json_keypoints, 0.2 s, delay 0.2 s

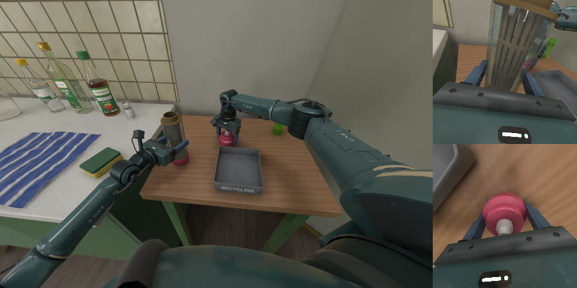R 605 -288 15, 0 -1 -100, 82 57 0, 81. L 569 -54 110, 61 -78 -12, -79 -61 1, 72. Base. Head -22 41. Camera 107 -31 466, 70 -28 -65, -37 -93 0
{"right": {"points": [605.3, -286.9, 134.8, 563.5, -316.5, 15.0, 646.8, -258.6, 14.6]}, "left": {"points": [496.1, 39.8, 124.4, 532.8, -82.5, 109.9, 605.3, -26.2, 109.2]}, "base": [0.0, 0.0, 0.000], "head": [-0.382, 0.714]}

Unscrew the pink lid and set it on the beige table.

{"right": {"points": [606.2, -287.3, 134.5, 566.6, -315.1, 14.8, 645.1, -260.5, 14.3]}, "left": {"points": [496.2, 39.7, 124.4, 535.2, -80.8, 109.8, 603.0, -28.2, 109.3]}, "base": [-0.1, -0.2, 0.000]}
